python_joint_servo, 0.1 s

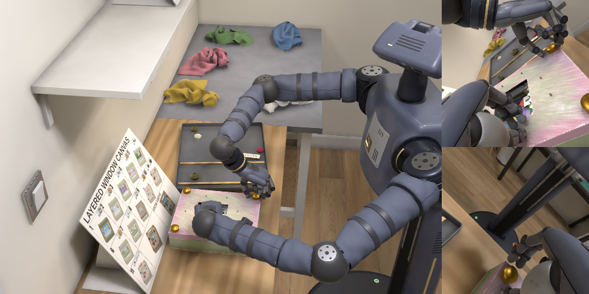R joints 82 19 -93 80 117 -101 -117, 443 -62 85, 0 0 -100, -100 1 0, 31, tips 15 23 124, 24 70 125, 6 70 125, -10 40 66, -21 39 59. L joints 69 32 -73 69 120 -66 -73, 579 73 86, -2 -26 -96, 9 96 -26, 2, tips 15 -39 124, 24 -56 125, 6 -56 125, -10 -40 67, -22 -39 60. Torso joints 659. Base. Camera 624 1170 1165, -5 -81 -59, -100 7 -2
right.servo_j([1.436, 0.324, -1.618, 1.392, 2.038, -1.760, -2.035])
right.gripper.move(0.031)
right.move_thumb(0.015, 0.023, 0.124)
right.move_index(0.024, 0.070, 0.125)
right.move_middle(0.006, 0.070, 0.125)
right.move_ring(-0.010, 0.040, 0.066)
right.move_little(-0.021, 0.039, 0.059)
left.servo_j([1.200, 0.554, -1.272, 1.199, 2.099, -1.156, -1.266])
left.gripper.move(0.002)
left.move_thumb(0.015, -0.039, 0.124)
left.move_index(0.024, -0.056, 0.125)
left.move_middle(0.006, -0.056, 0.125)
left.move_ring(-0.010, -0.040, 0.067)
left.move_little(-0.022, -0.039, 0.060)
torso.move(0.659)
base.move(0.000, 0.000, 0.000)

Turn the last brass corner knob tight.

right.servo_j([1.436, 0.318, -1.620, 1.378, 2.036, -1.763, -2.037])
right.gripper.move(0.032)
right.move_thumb(0.015, 0.023, 0.125)
left.servo_j([1.181, 0.544, -1.277, 1.173, 2.098, -1.157, -1.289])
left.gripper.move(0.021)
left.move_thumb(0.014, -0.020, 0.127)
left.move_index(0.024, -0.057, 0.125)
left.move_little(-0.021, -0.039, 0.060)
torso.move(0.658)
